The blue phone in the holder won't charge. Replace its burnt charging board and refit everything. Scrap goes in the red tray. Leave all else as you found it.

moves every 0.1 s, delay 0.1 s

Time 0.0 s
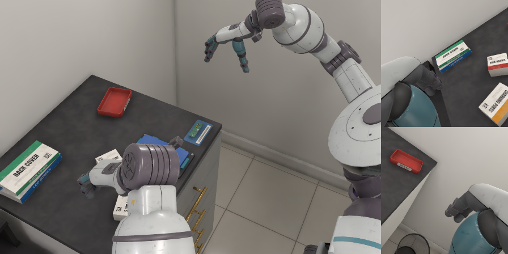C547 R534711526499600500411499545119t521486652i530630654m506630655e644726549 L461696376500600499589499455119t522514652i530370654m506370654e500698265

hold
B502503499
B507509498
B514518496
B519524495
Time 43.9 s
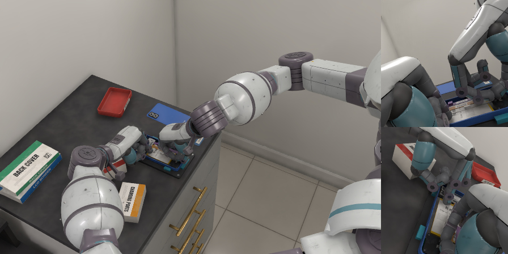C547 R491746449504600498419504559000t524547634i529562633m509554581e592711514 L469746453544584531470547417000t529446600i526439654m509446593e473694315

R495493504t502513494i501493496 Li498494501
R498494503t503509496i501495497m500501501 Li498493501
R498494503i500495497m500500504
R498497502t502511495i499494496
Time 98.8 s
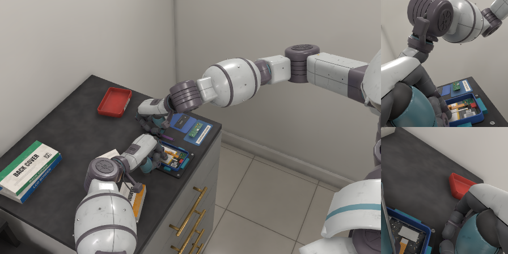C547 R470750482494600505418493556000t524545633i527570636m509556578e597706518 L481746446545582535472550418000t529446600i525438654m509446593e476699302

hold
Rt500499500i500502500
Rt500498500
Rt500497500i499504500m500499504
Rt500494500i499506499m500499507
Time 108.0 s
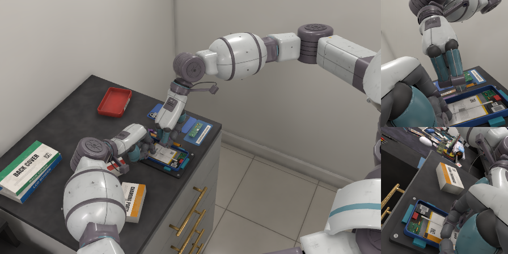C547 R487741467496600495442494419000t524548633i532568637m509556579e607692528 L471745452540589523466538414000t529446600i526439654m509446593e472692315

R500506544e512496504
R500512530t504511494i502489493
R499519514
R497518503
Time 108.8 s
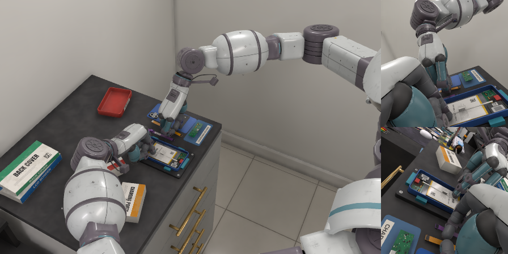C547 R488749480496600495442494419000t524546634i527569637m509556579e611694528 L471745452540589523466538414000t529446600i526441653m509446593e472692315

hold
Li501507497
hold
Rt502509495i501492495
Rt501503498i501497498
Rt500499500i500501500
Li501506497
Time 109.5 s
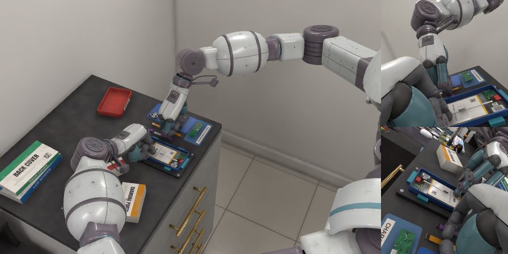C547 R488750480496600495441494419000t524546633i527569636m509556579e611694528 L471745452540589523466538414000t529446600i526441653m509446593e472692315

Rt500499500
Rt500497500i499504500m500499503 Li501505497
Rt500494500i499506499m500500507 Li500505498
Ri499506499m500500507 Li500504498
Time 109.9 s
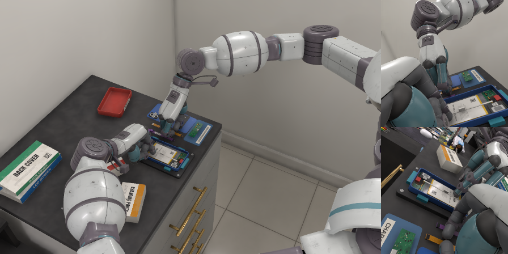C547 R488750480496600495441494419001t524543634i527573636m509555582e611694528 L471745452540589523466538414000t529446600i526441653m509446593e472692315

Rt501498500m500500507 Li500503498
Ri500501500m500499506 Li500503498
Rm500499506 Li500502499
Rm500500503 Li500501499
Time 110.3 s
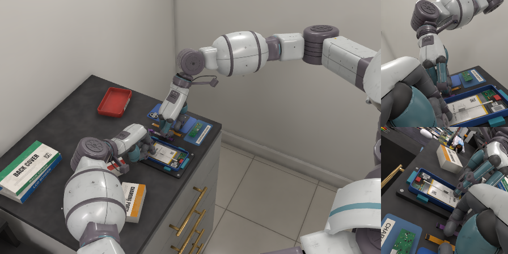C547 R488750480496600495441494419004t524541634i526576636m509555591e611694528 L471745452540589523466538414000t529446600i526441653m509446593e472692315

Rm500500502
Li499500499
Li499500499
R497501502m500500501 L503522499i499499500
R497490500t500501500i500499500 L503512499
R496477496 L502498500i499499500e497491500
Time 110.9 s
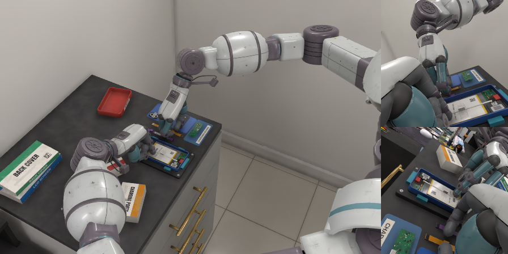C547 R488748480496600495441494419004t524541633i527576636m509554593e611693528 L471745452540589523466537414000t529446600i526439654m509446593e472692315

R494478483 L495486503499504500500i499499500e496488509
R493489468 L487478505500508500500e496489520
R490498458 L488493504500507499500e499498520
R487501457 L493516503i500499500e502508514
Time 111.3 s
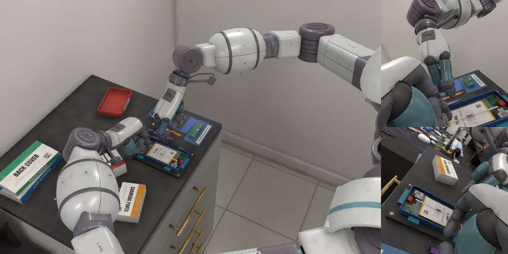C547 R485741470496600496441494419003t525542633i527575636m509554593e608692528 L468739453542589519460537416000t529446600i526440654m509446593e470688319

R487503461 L497524501e503511507
R488503466 L500520500500500500500e503509503
R493506478 L502518499
R498508492 L503521499
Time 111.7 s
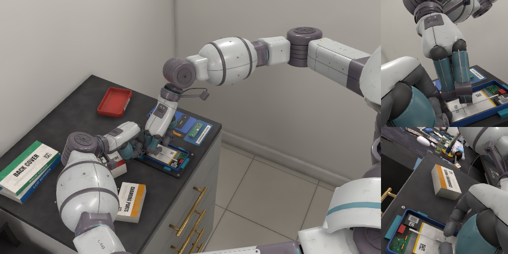C547 R479742454497600496442494419003t525542633i527575636m509555593e598693524 L467746454543588519459538417000t529446600i526440654m509446593e471691323

R500508500 L503523499i500501500
hold
Li500501500
hold
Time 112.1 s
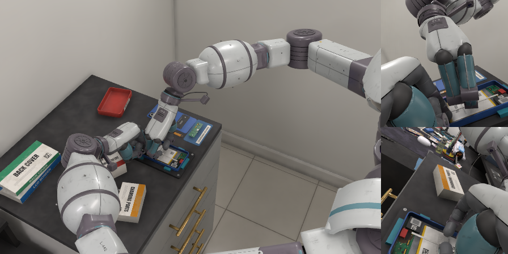C547 R480744453496600496441494419003t525542633i527575636m509555593e597695523 L467745454543588520459539417000t529446600i526439654m509446593e472692323

L504523500
R498502502 Li500503499
hold
hold
R498501502 Li500503499
Li500504499
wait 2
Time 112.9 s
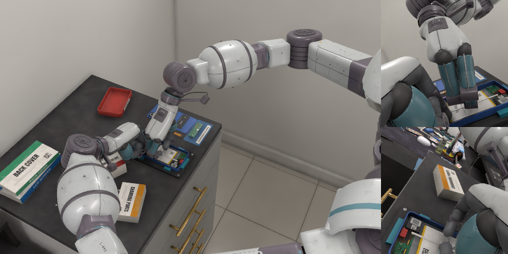C547 R480744453496600496441494419003t525542633i527575636m509555593e597695523 L467746454543588521459539418000t529445600i526439654m509446593e472693322

R498506502
R498510502
R498511502
R498508502
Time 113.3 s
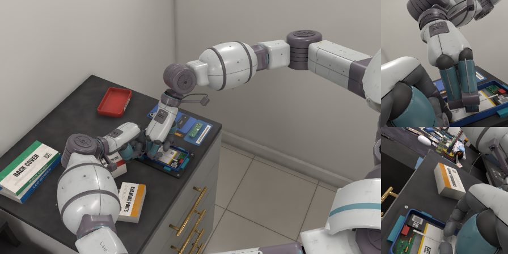C547 R480746453496600495441494419003t525542633i527575636m509555593e597696523 L467746454543588520459539418000t529446600i526440654m509446593e472692322

R498505502
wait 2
Rt500503500i501496500
Rt500504500i501495500
Rt500504500i501495500
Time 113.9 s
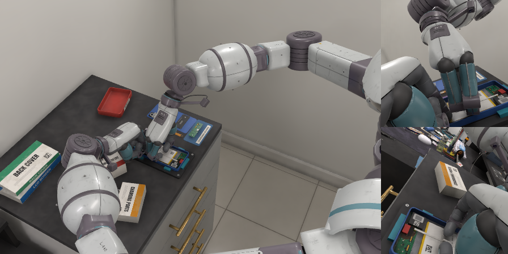C547 R480747453496600496441495419001t524543634i527573636m509555593e597696523 L467746454543588521459539418000t529446600i526440654m509446593e472692322

Rt500504500i500495500
Rt500504500i500495500
Rt500504500i500496500
R498504502t500504500i500500499
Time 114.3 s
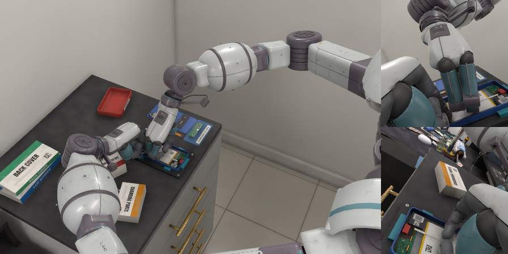C547 R480747453496600496441494419000t524547634i527568636m509555593e597696523 L467746454543588521459539418000t529446600i526439654m509446593e472692322

Rt500501499i501497499
Rt501508495i502490495m500500497
Rt502515491i503483490m500499496
Rt503518488i504480486
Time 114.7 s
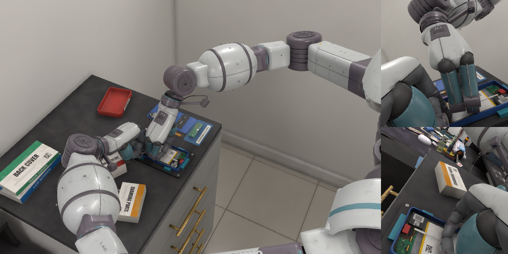C547 R480747453496600496441494419000t524549633i528567636m509555591e597696523 L467746454543588520459539418000t529446600i526439654m509446593e472692322

R499502502m500500496e500496502
R499499502t503519488i504479486m500500496
R499496502m500500496 Li500503499
R499493502m500500496 Li500502499
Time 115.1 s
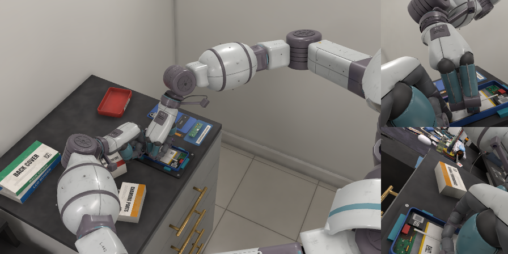C547 R480747453496600496441494419000t524549633i528567636m509554587e597695523 L467746454543588520459539418000t529446600i526439654m509446593e472693322

R498491503m500500496
R498492502 Li500501499
R498494501m500500496
R498498501 Li500499500
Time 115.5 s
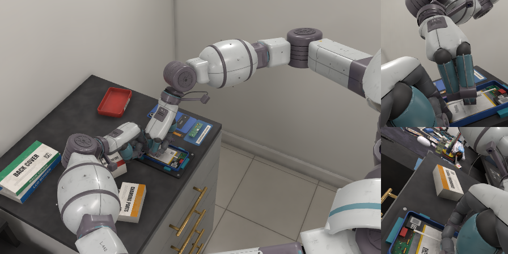C547 R480742453496600496441494419000t524549633i527567637m509554582e597693524 L467746454543588520459539418000t529446600i526440654m509446593e472692323

hold
Ri505479485m500502499 Li500498500
Li499498500
R499501503 Li499497500
R501501506
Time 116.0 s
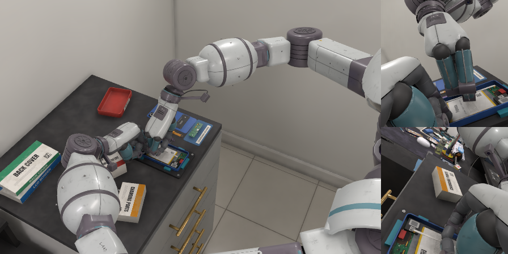C547 R480742453496600496441494419000t524549633i527567637m509556579e597693524 L467746454543588520459539417000t529446600i526440654m509446593e472692322

R503501509t503518489i504480486 L503517500i499497501
R504501510 L504506500i499497501
R504501511 L504493500i499497500e498490497
R504500510 L503478499i500499499e496483495
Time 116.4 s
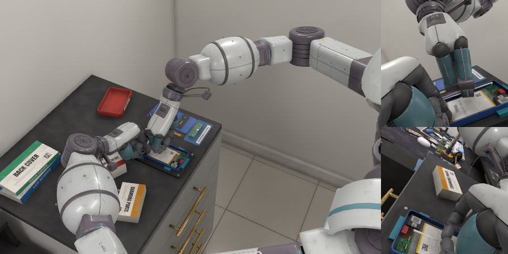C547 R482741457496600495441494419000t525549633i528567637m509556579e600693525 L467745453543588519459538417000t529445600i525438654m509446593e471691322

R504498510 L499470487500499504500i500500499e495479482
R503500510 L495479467499498508500i500501500e498480460
R500499512 L490487453499497510500e501481449
R497500512 L488491450499497510500e504482447
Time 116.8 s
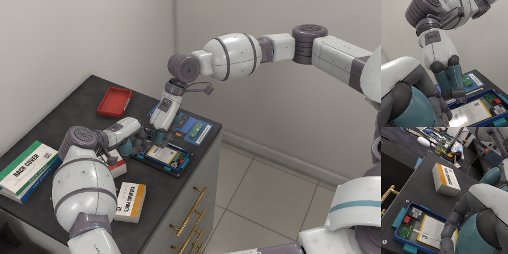C547 R483740462496600495441494419000t525549633i528567637m509556579e602692526 L466735445535592519458533416000t529446600i526440654m509446593e470682307

R490501513 L490494457499497509500i500501500e506485455
R482502513 L494496469499498506500e506490467
R474502512 L496498483500499504500e504494481
R467505511 L498502493
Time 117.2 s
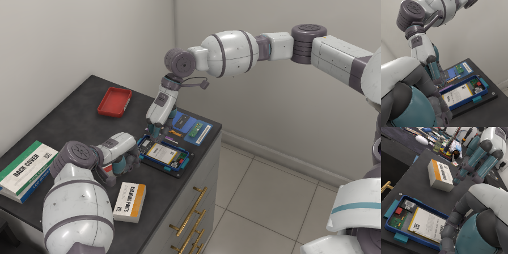C547 R477740467496600495441494419000t525549633i528567637m509556579e597692524 L461732428522595520458528414000t529445600i526440654m509446593e472677291

R463504511
R462504511e468499486
R463505510e468498485 L500501500
R463507508e468500483
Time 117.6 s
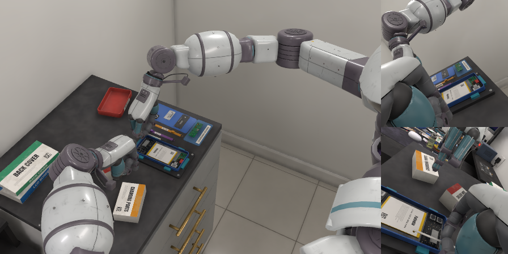C547 R461741472497600495442494419000t525549633i528567637m509556579e583692518 L461732427522596520457527414000t529445600i526440654m509446593e472677291

R464512505e468503481
R466515502e470504479
R471515500e475503481
R479513500t503517490
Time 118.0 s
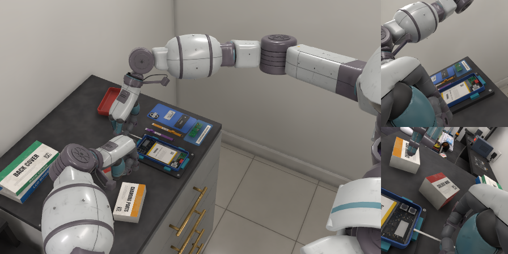C547 R448745474497600494442494419000t525549633i528567637m509556579e572693511 L461732427522596520457527414000t529445600i526440654m509446593e472677291

R488512500
R495510500
R499508499
R500505500
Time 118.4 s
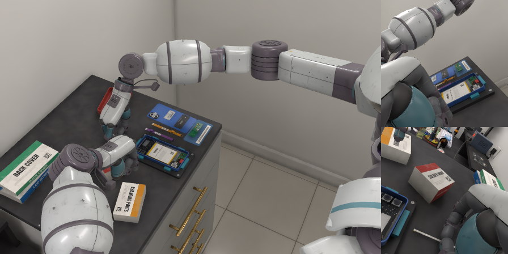C547 R441750474497600495442494419000t525549633i528566637m509556579e566694506 L461732427522596520457527414000t529445600i526440654m509446593e472677291

hold
hold
hold
hold
Rt501509496i501490494
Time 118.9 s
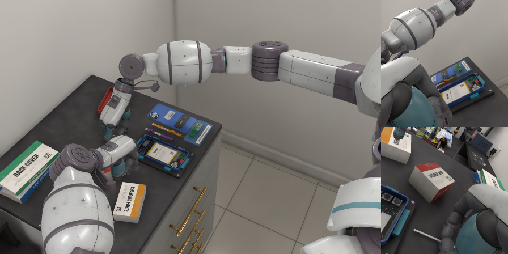C547 R441750474496600495441494419000t525549633i528567637m509556579e566694506 L461732427522596520457527414000t529445600i526440654m509446593e472677291

Rt500499500i500499500
Ri500501500
hold
Rt500499500i500502500
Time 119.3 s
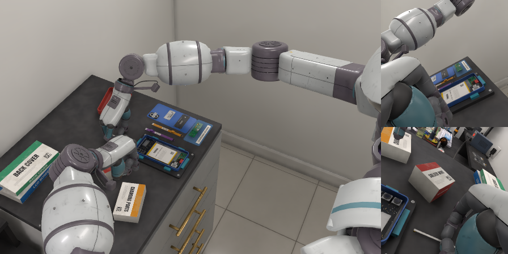C547 R441750474496600495441494419000t524548633i528567636m509556579e566695506 L461732427522596520457527414000t529445600i526440654m509446593e472677291

Rt500498500i500502500
Rt500494501i500506500m500500501
Rt500491500i499509499m500499506
Rt500493500i498509499m500500507
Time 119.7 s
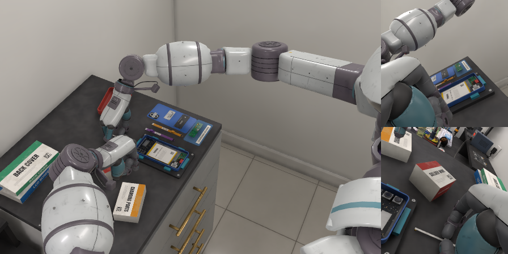C547 R441751474496600495441494419000t524545633i528571636m509556579e566695506 L461732427522596520457527414000t529445600i526440654m509446593e472677291

Rt500498500i499505499m500500507
R500500500t500501500i500499500m500500507
Ri500497500m500499506
Rt500501500m500499505
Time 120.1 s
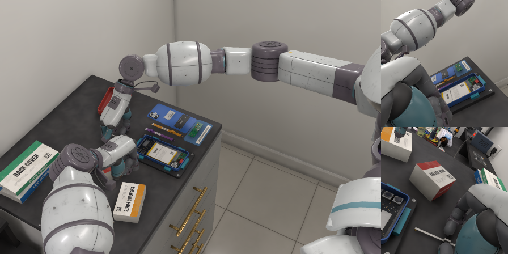C547 R441751474496600495441494419005t524541633i527577635m509555589e566695506 L461732427522596520457527414000t529445600i526440654m509446593e472677291

hold
hold
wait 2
R501499498
R502499498
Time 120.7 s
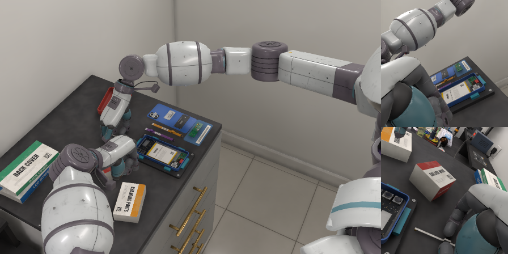C547 R441751474496600495441494419003t524541633i527575635m509554593e567695506 L461732427522596520457527414000t529445600i526440654m509446593e472677291

hold
hold
R500500499
hold
R500497500
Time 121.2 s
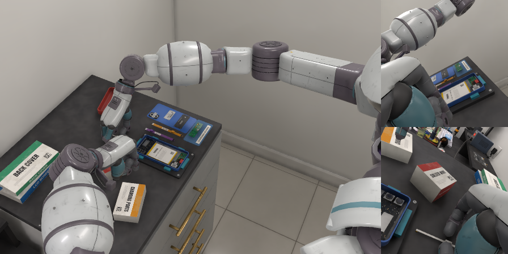C547 R442751473496600495442494419003t524541633i527575635m509554593e567695507 L461732427522596520457527414000t529445600i526440654m509446593e472677291

R500489500
R500479500
R500472500
R500471500e499485505
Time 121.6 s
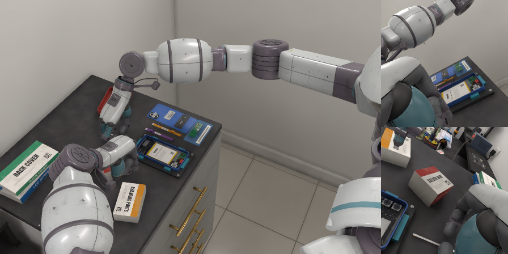C547 R442746473496600495441494419003t524541633i527575635m509554593e567693508 L461732427522596520457527414000t529445600i526440654m509446593e472677291

R500477500e499486504 L500500500
R500484501
hold
hold
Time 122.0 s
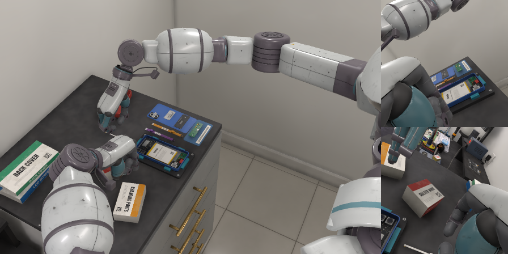C547 R442736473496600495442494419003t524541633i527575635m509554593e567688509 L461732427522596520457527414000t529445600i526440654m509446593e472677291

hold
hold
Rt500500501i500501502
Rt500494507i498509510
Rt500479518i496528519
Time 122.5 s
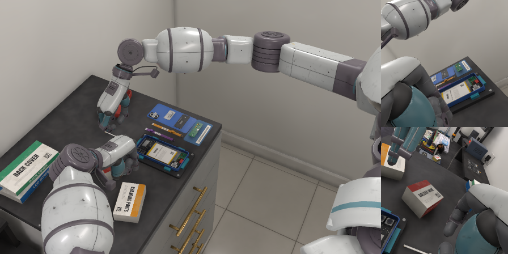C547 R442735473496600495442494419004t524541634i526576637m509554593e567688509 L461732427522596520457527414000t529445600i526440654m509446593e472677291

Rt500459519i496540516
Rt499457512i498541506
Rt498467502
Rt498484497i500512497
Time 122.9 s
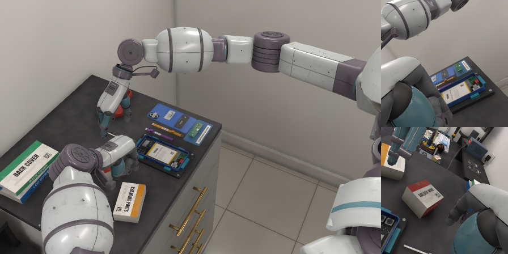C547 R442735473496600495442494419063t524503655i522618655m509554593e567688509 L461732427522596520457527414000t529445600i526440654m509446593e472677291

Rt498494498i500503499
Rt499497499
hold
hold
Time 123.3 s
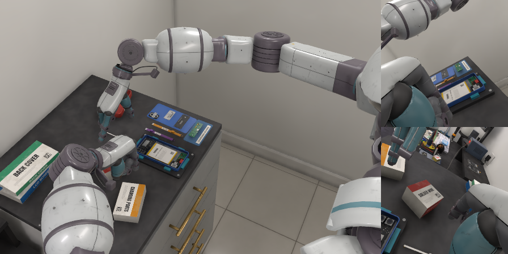C547 R442735473496600495442494419085t522486652i522629653m509554593e567688509 L461732427522596520457527414000t529445600i526440654m509446593e472677291

hold
R511497496498499501500t500503501i500497501
R522495493496498502500t500506502i500494502
R530495492495498503500t500509501i500491501
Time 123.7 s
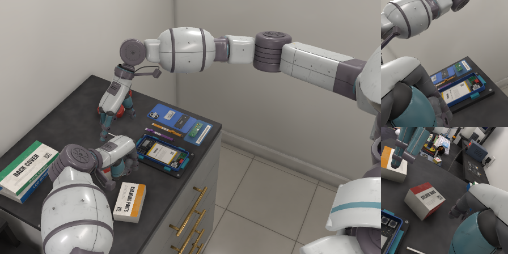C547 R446734472495600492443491419082t522488653i522626654m509554593e571689512 L461733427522596520457527414000t529445600i526440654m509446593e472677291

R534494490495498504500t499511501i499490501
R535494489494498504500t499511500i499490500e535508518
R534495489493497503500t500510500i500490500
R533495488493497503500t500510500i500490500
